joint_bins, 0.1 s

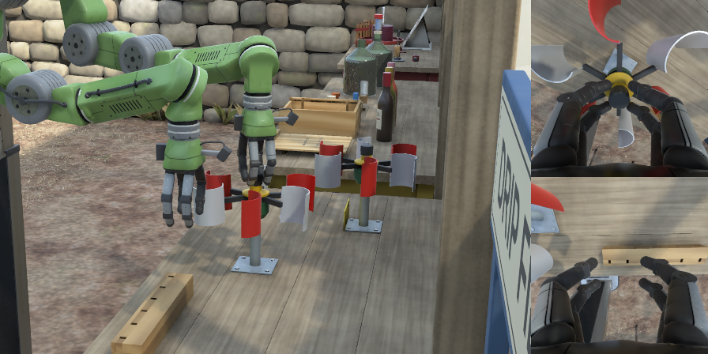R joints 6 -28 82 51 131 133 -145, 463 -236 190, 0 0 -100, 2 -100 0, 60, tips 18 -38 147, 18 38 147, -18 38 147, -18 -38 147. L joints -23 12 61 29 135 127 -82, 551 -4 205, -1 0 -100, 49 -87 -1, 22, tips 18 19 147, 18 -19 147, -18 -19 147, -18 19 147. Torso joints 828. Base. Camera 929 -1780 718, -19 94 -27, 98 20 1

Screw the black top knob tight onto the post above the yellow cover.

128 128 128 128 128 128 128 121 128 128 128 128 128 128 128 128 128 128 128 128 129 129 122 136 127 132 166 44 128 128 128 128 128 128 128 128 128 128 128 128 128 128 128 128
